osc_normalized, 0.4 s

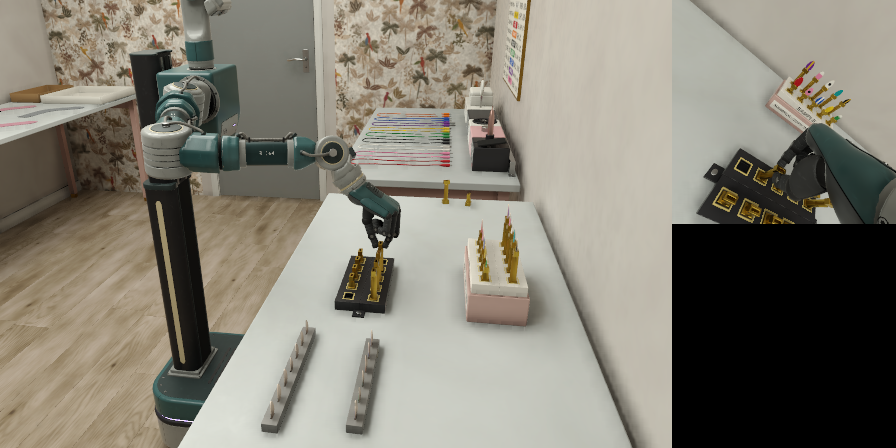R 590 -407 88, 1 -2 -100, 100 -5 1, 0, tips 15 34 125, 16 55 126, 6 44 71, -9 40 63, -22 39 57. Base. Camera 687 -1475 579, -17 91 -39, 98 17 -2

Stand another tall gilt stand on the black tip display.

[0.004, 0.000, -0.019, 0.000, 0.000, 0.000, 1.00, 0.000, 0.000, 0.000, 0.000, 0.000, 0.000, 0.000, 0.000, 0.000, 0.000, 0.000, 0.000, 0.000, 0.000, 0.000, 0.000, 0.000, 0.000]
